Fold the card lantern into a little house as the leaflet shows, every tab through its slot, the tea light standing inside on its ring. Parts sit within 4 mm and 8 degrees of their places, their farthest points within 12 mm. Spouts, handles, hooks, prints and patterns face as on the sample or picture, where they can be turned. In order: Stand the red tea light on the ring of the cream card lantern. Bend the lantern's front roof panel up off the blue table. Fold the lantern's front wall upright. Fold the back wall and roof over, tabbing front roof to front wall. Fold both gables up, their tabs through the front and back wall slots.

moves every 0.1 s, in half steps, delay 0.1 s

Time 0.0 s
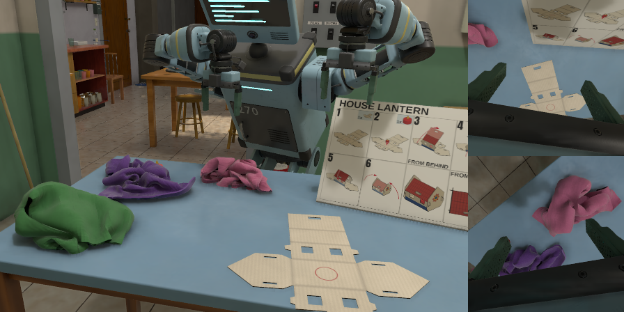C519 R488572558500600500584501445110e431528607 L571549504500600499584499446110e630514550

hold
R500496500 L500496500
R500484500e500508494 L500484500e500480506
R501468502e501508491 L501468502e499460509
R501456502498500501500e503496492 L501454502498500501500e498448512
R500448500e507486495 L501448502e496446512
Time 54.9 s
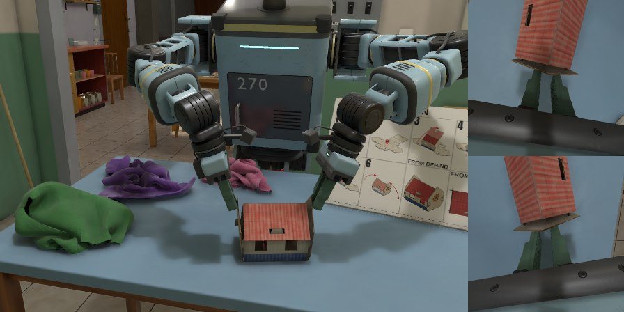C519 R500596441534594502505500400016e443531505 L545596443466594498493500600016e625518483

R507502501 L491500499
R504500500
hold
hold
R485494500499500498540 L518494501500500500540
R465482499499500498540 L536482502500500500540
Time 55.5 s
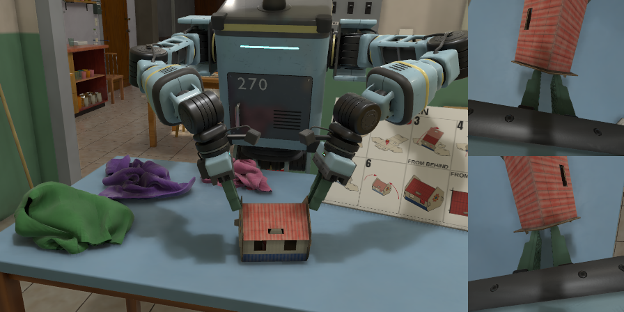C519 R502597441534594502506500400016e443531505 L543596442466594498493500600017e624518482

R448454496500500500540 L549456503500500500540
R445432497500500500540 L555432503500500500540
R452424498500500500540 L549424503500500500540e545464529
R463430500500500500540 L536430502500500500534e532468524
R478446498 L522448500e520480516
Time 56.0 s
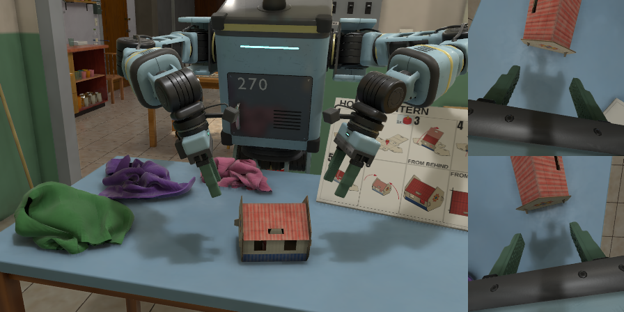C519 R490584440535594501505499400075e435524507 L555583443466594497493500600081e634512488

R488464498 L511466500e510488509
R496486500 L505486502e503494503
hold
hold
hold
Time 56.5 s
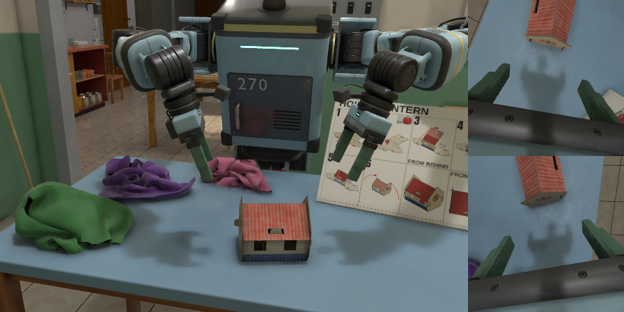C519 R487576440535594502505500400100e433520508 L558575444466594497493500600100e637509491

hold
hold
hold
hold
hold
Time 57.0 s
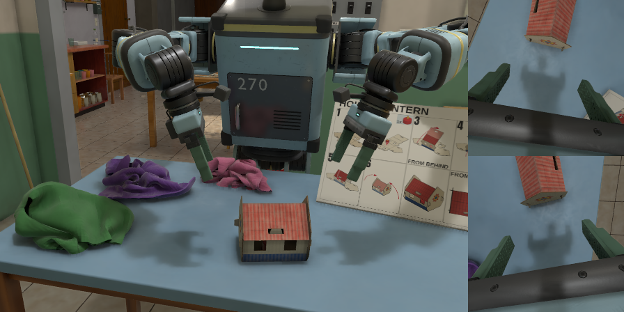C519 R487575440535594501505500400100e433520508 L558575444466594497493500600100e637509491

hold
hold
hold
hold
hold
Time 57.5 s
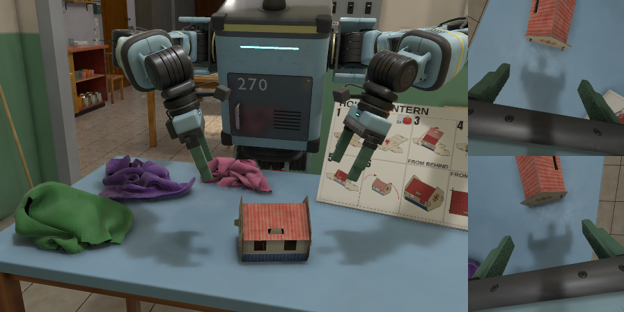C519 R487575440535594501505500400100e433520508 L558575444466594497493500600100e637509491

done
